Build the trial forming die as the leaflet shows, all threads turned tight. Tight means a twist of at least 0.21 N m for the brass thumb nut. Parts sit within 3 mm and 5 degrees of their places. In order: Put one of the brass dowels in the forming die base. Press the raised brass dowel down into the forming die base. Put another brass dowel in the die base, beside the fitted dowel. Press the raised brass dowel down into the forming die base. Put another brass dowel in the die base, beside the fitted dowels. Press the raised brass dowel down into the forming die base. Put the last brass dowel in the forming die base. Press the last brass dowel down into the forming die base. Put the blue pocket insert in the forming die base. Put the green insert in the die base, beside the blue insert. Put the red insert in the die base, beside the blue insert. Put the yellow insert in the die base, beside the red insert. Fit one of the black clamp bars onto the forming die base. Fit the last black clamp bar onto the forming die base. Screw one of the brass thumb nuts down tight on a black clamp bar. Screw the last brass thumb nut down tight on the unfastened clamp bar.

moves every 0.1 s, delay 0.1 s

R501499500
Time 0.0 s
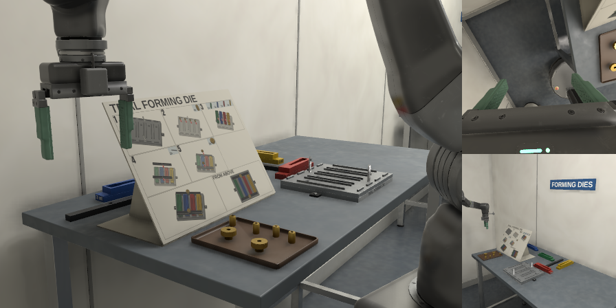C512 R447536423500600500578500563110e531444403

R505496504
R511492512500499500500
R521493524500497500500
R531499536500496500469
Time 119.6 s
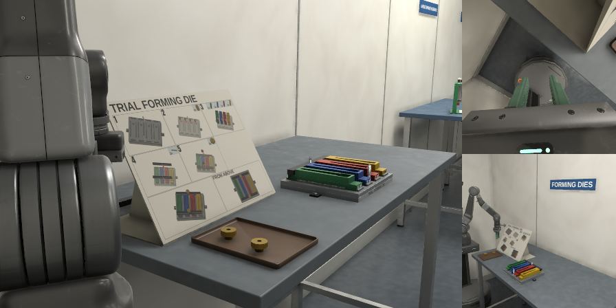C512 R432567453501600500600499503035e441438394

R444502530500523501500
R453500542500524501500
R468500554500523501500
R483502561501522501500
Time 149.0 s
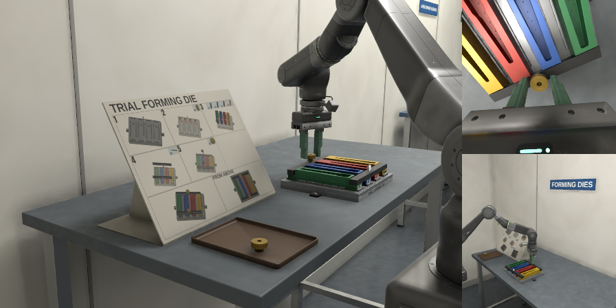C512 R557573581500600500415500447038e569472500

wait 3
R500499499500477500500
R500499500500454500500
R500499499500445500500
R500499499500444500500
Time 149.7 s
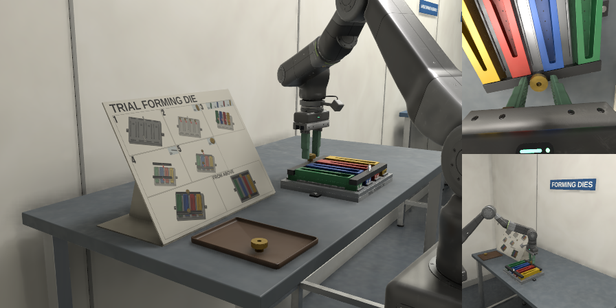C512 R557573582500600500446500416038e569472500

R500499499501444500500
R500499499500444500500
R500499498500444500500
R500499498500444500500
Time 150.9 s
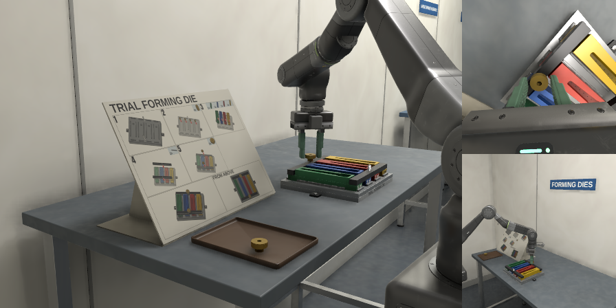C512 R557573582500600500597500525038e569472500

R500499498500444500500
R500499498500444500500
R500499499501444500500
R500499499501445500500
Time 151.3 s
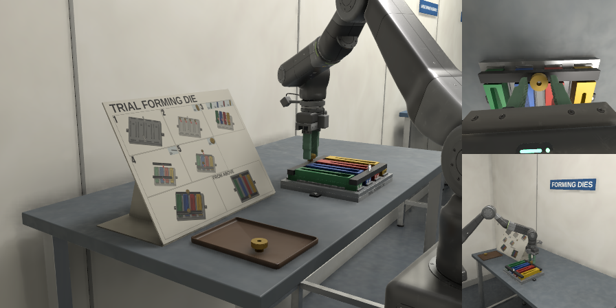C512 R557573582500600499537501593038e569472500

R500498499500445499500
R500499499500444499500
R500499499500444500500
R500499498500444500500
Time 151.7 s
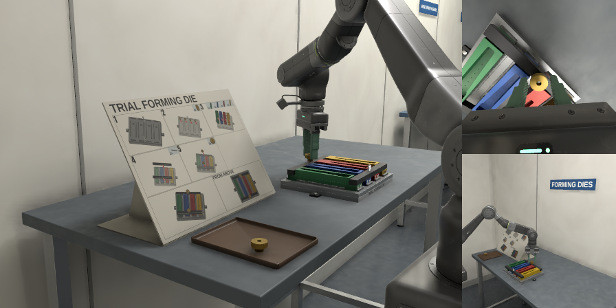C512 R557573582500600500456500590038e569472500

R500499498500444500500
R500499499500444500500
R500499499500444500500
R500499499500448500462
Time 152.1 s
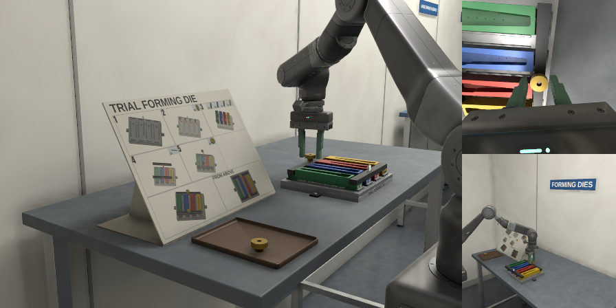C512 R557573582501600500404501528038e569472500

R500499498500466501500
R500499498500486501500
hold
hold
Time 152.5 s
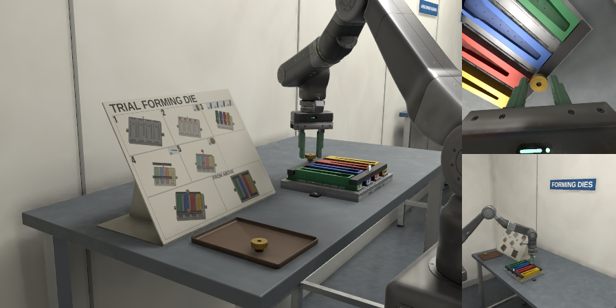C512 R557573582500600500401500487038e569472500

hold
hold
hold
R500499499500523500500
R500499499500546500500
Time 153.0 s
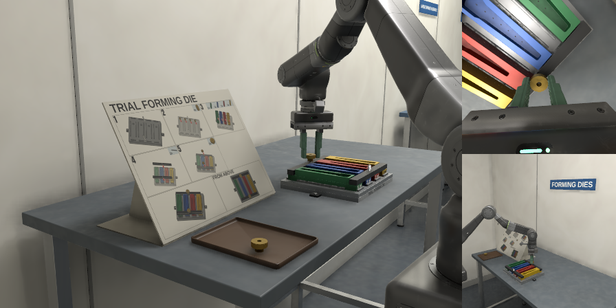C512 R557573582500600500400500491029e569472500

R500498499500555500500
R500498499500556500500
R501498499500556499500
R501498499500556500500
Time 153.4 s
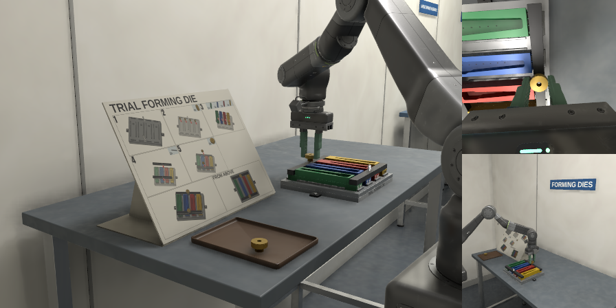C512 R556573582500600500432500573029e569472500

R501498499500556500500
R501498499500556499500
R501498499500556500500
R501498498500556500500
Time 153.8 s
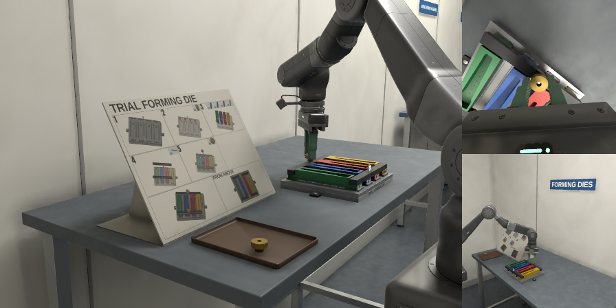C512 R556573582500600500498500600029e569472500

R501498498500556500500
R501498498500556500500
R501498498500556500500
R501498498500556500500
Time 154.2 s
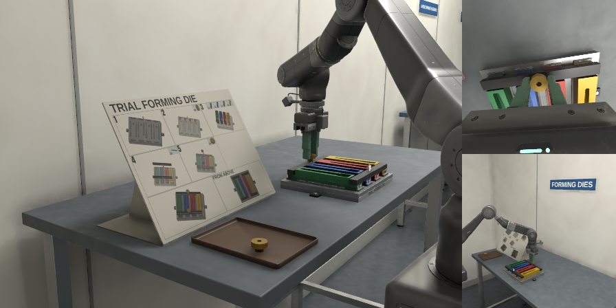C512 R557573582500600500573500568029e569472500

R501498498500556500500
R501498498500556500500
R500498498500556500500
R500498498500555500500
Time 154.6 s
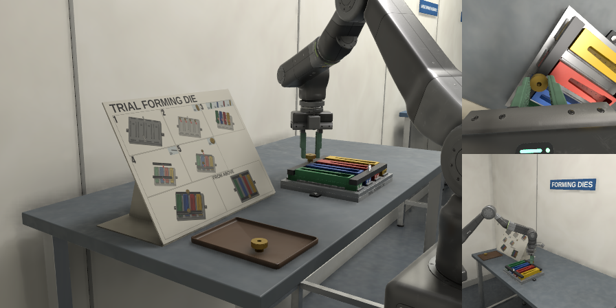C512 R557573582500600500598500481029e569472500

R500498498500555501500
R500498498500556501500
R500498498500556500500
R500498498500556500500
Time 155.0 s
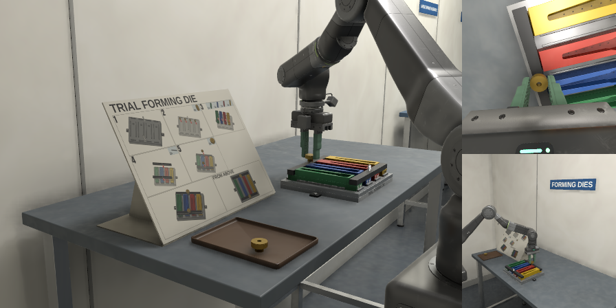C512 R557573582500600500561500421029e569472500

R500498498500556501500
R500498498500556500500
R500498498500556500500
R500498499501556500500
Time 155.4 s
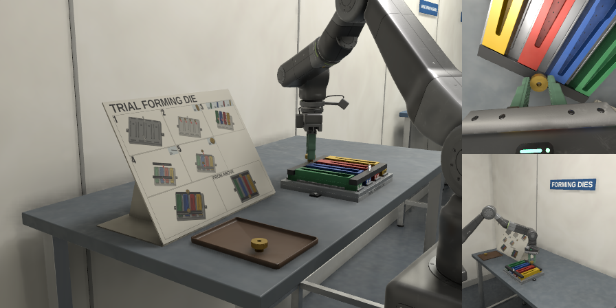C512 R557573582500600500483500401029e569472500

R500498499501556500500
R500497499501552500510
R500497499500534500509
R500497499500514500500
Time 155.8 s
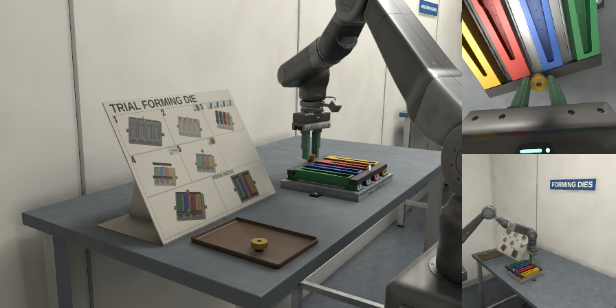C512 R557573582500600500419500441029e569472500

hold
hold
R500500499501500500500
hold
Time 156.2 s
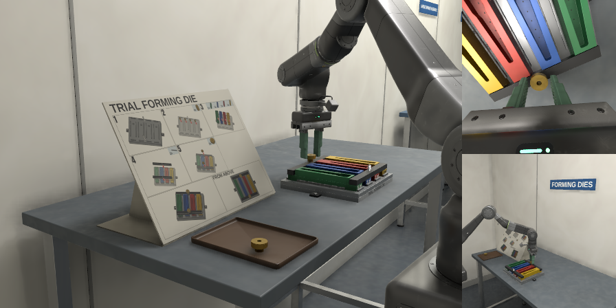C512 R557573582500600500415500447038e569472500

R500499498
hold
hold
hold
R500500499500477500500
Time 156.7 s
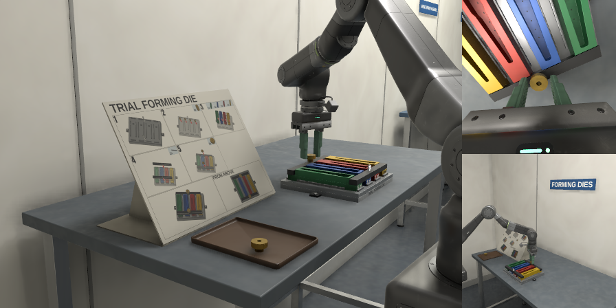C512 R557573582500600500415500447038e569472500

R500500499500454500500
R500500499500445500500
R500499498500444500500
R500499498500444500500
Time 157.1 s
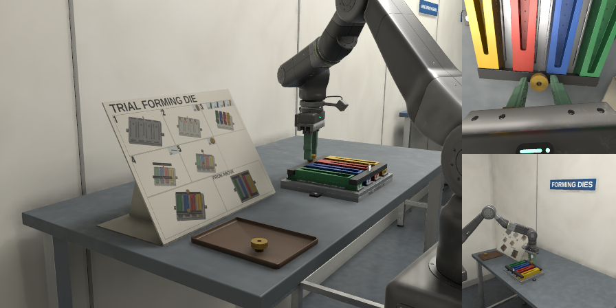C512 R557573582500600500474500403038e569472500

R500499499500444500500
R501499499500444500500
R501499499500444500500
R500498498500444500500
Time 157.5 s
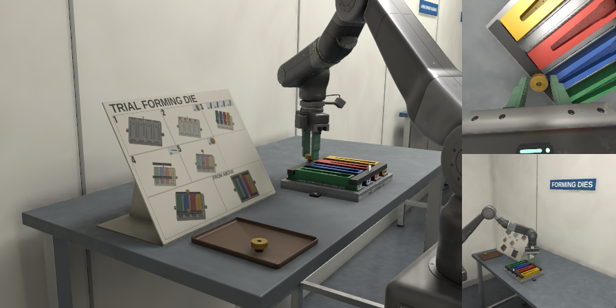C512 R557573582500600500545500411038e569472500

R500499498500444500500
R500499499501444500500
R500499499501445500500
R500499499500445500500
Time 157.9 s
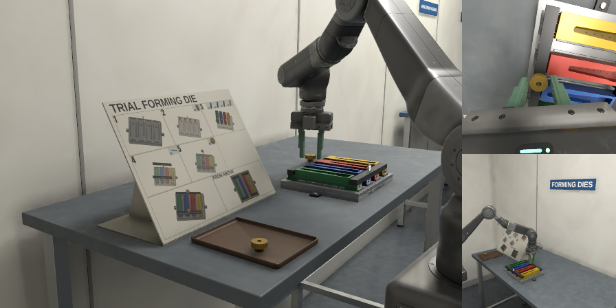C512 R557573582500600500597500474038e569472500

R500499499500444500500
R500499499500444500500
R500498498500444499500
R500499498500444499500
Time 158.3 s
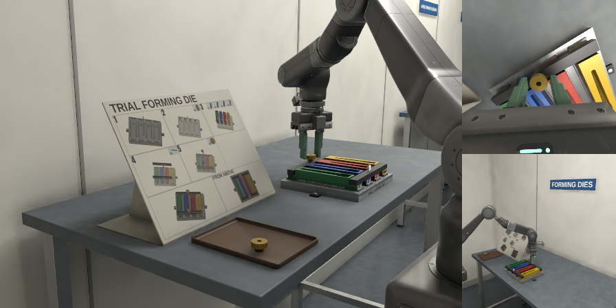C512 R557573582500600500584500553038e569472500

R500499498500444500500
R500499499500444500500
R500499499500444500500
R500499499500445500500
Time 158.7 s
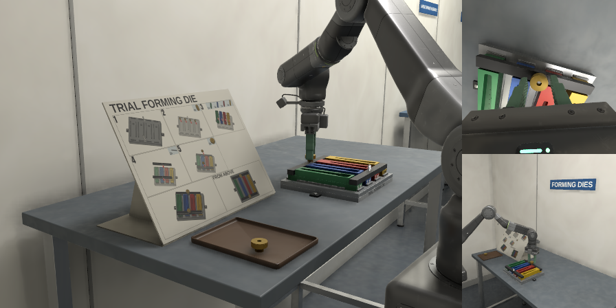C512 R557573582500600500517500599038e569472500

R500499499500445500500
R501499499500444500500
R500499498500444500500
R500499498500444500500
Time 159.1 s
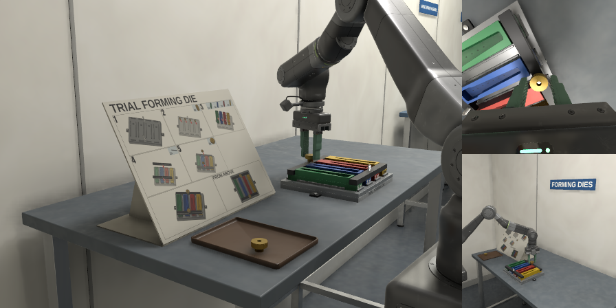C512 R557573582500600499439501579038e569472500

R500498499501444500500
R500499499500444501500
R500499499500448500462
R500499499500466500500
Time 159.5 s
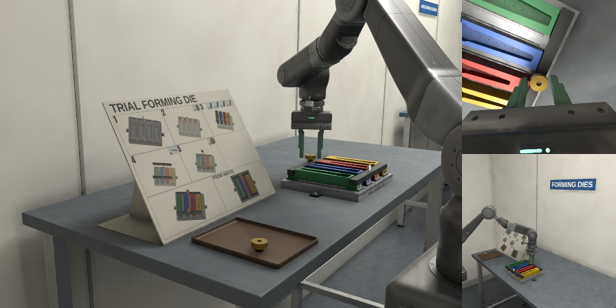C512 R557573582500600500400500508038e569472500

R500498498500486500500
hold
hold
hold
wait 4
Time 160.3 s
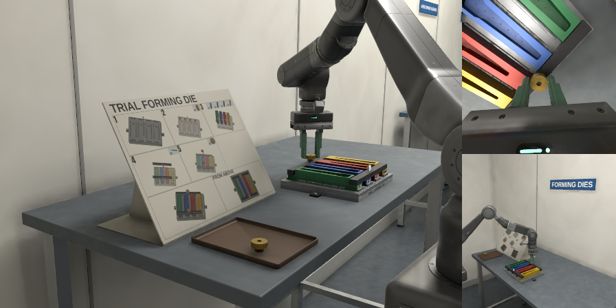C512 R557573582500600500401500487029e569472500

hold
R501499498500523500500
R501499498500546500500
R501499498500555500500
R500499498500556500500
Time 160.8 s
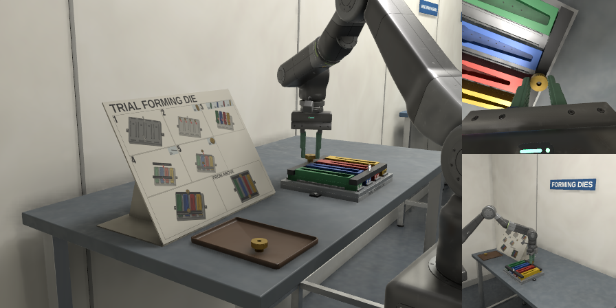C512 R557573582500600500408500539029e569472500

R500499498500556500500
R500499498500556500500
R501499498500556500500
R501499498500556500500
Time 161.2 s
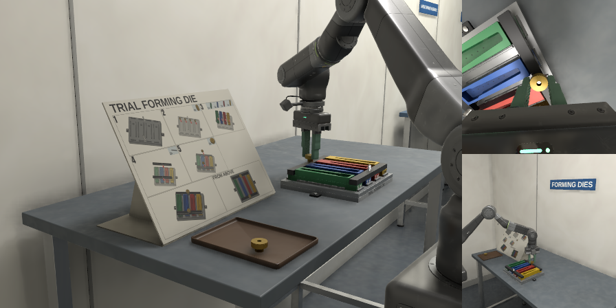C512 R557573582500600500458500591029e569472500

R501499498500556500500
R501499498500556500500
R501499498500556500500
R501499498500556500500
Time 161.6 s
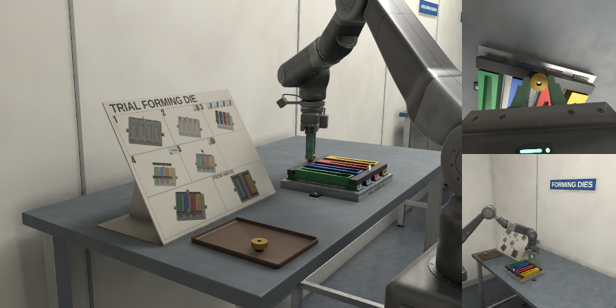C512 R557573582500600500539500592029e569472500

R501499498500556500500
R501498498500556500500
R501498498500556500500
R500498498500556500500
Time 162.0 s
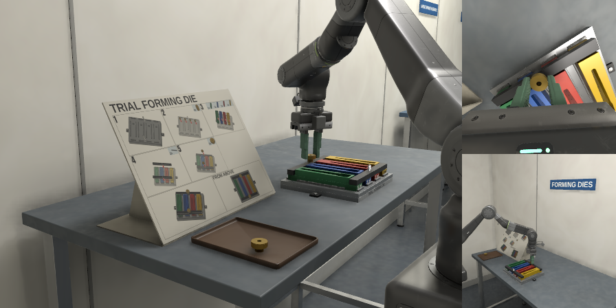C512 R557573582500600500594500533029e569472500

R500498498500556500500
R501498498500556500500
R501498498500556500500
R501498498500556500500
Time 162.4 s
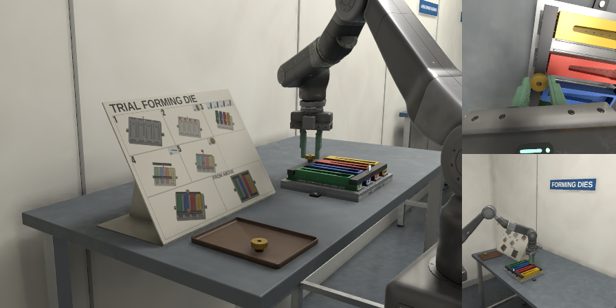C512 R557573582500600500583500444029e569472500

R501498498500556500500
R501498498500556500500
R500498498500556500500
R500498498500556500500
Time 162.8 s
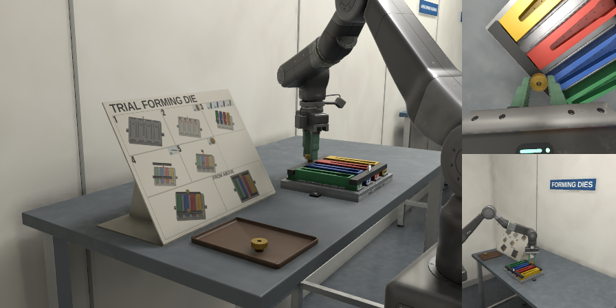C512 R557573582500600500514500401029e569472500

R500498498500556500500
R501498498500556500500
R501498498500556500500
R501498498500552500510
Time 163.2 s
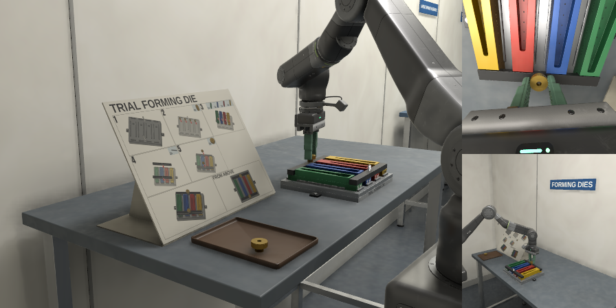C512 R557573582500600500436500423029e569472500

R501498498500534500509
R500498498500514500500
hold
hold
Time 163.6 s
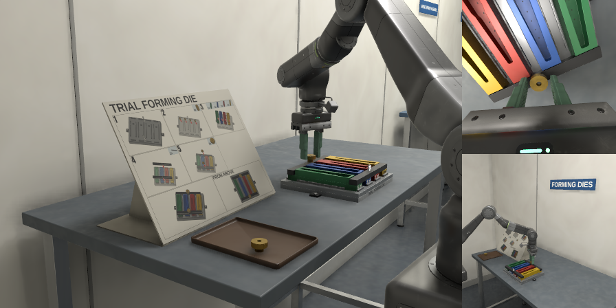C512 R557573581500600500415500447038e569472500

R500499499
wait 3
R500499499501477500500
R500500499500454500500
R500500498500445500500
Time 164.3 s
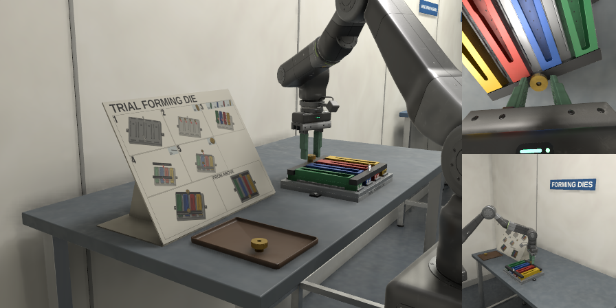C512 R557573582500600500423500436038e569472500

R500500498500444500500
R501498498500444500500
R500498499500444500500
R500499499500444500500
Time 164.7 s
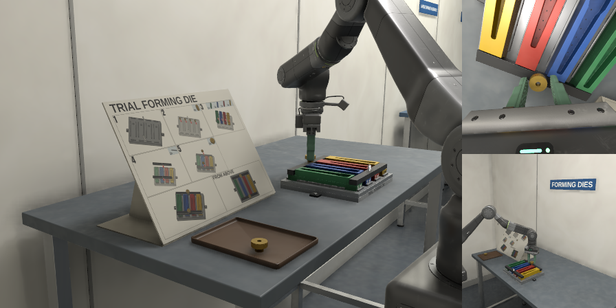C512 R557573581500600500505500400038e569472500

R500499499500444500500
R500499499500445500500
R500499499500445500500
R500499498500444500500
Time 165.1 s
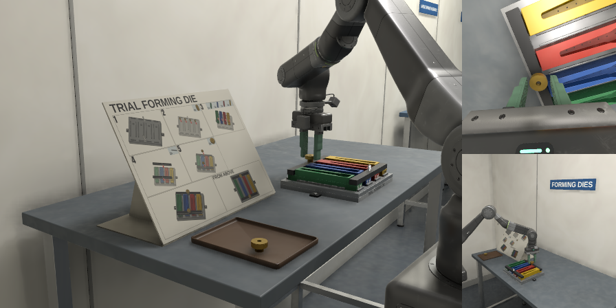C512 R557573582500600500577500437038e569472500

R500499498500444500500
R501499499500444500500
R501499499500444500500
R500499499500444500500
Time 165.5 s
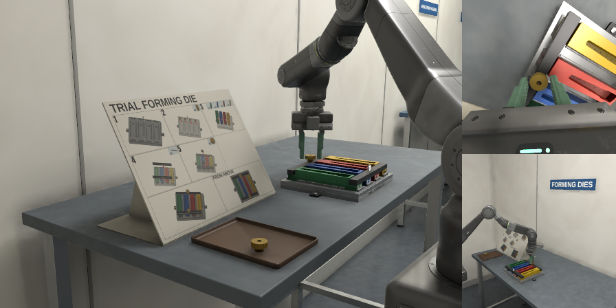C512 R557573581500600500600500504038e569472500

R500499498500444500500
R500499498500444500500
R500499499501444500500
R500499499501445500500
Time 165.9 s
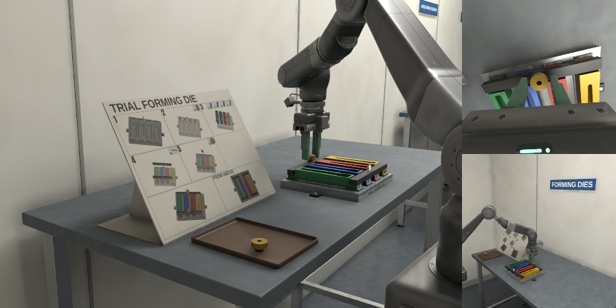C512 R557574581500600499564501577038e569472500

R500499499500445499500
R500498499500444499500
R500499499500444500500
R500499498500444500500
